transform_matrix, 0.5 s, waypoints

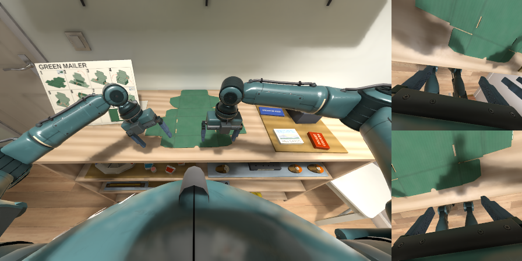R 418 -93 103, -1 4 -100, 3 -100 -4, 110. L 417 154 97, -12 -39 -91, 13 -92 37, 110. Base. Head -1 49. Camera 107 -1 513, 65 -1 -76, -1 -100 0
right matrix: 1.000 0.026 -0.006 0.418 0.027 -0.999 0.043 -0.093 -0.005 -0.043 -0.999 0.103; gripper: 0.110
left matrix: 0.985 0.126 -0.118 0.417 0.072 -0.920 -0.386 0.154 -0.157 0.372 -0.915 0.097; gripper: 0.110
base: 0.000 0.000 0.000
head: -0.009 0.864

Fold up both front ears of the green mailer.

right matrix: 1.000 0.026 -0.006 0.418 0.027 -0.999 0.044 -0.093 -0.005 -0.044 -0.999 0.104
left matrix: 0.996 0.034 -0.077 0.440 0.016 -0.974 -0.225 0.128 -0.082 0.223 -0.971 0.089
